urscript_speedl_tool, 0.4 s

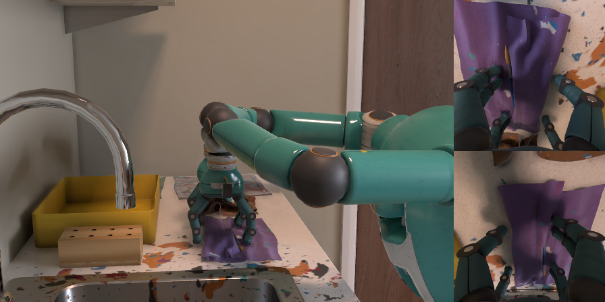R -23 390 1225, 1 100 -1, 99 -1 12, 75, tips 0 -46 146, 12 45 146, -12 46 147. L -14 391 1116, -1 100 0, -99 -1 -10, 87, tips 0 51 145, 12 -54 146, -12 -53 146. Base. Camera 412, 0 18 98, 100 1 0

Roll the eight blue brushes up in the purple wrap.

speedl(in_tool([-0.001, 0.006, -0.058, 0.00, 0.00, 0.00]), a=5) # right
rq_move(117) # right
set_thumb([0.000, 0.011, 0.000]) # right
set_index([0.000, -0.009, 0.000]) # right
set_middle([0.000, -0.008, 0.000]) # right
speedl(in_tool([0.001, -0.005, -0.058, 0.00, 0.00, 0.00]), a=5) # left
rq_move(101) # left
set_thumb([0.000, -0.012, -0.002]) # left
set_index([0.000, 0.024, 0.001]) # left
set_middle([0.000, 0.016, 0.001]) # left
set_base([0.000, 0.000, 0.000])
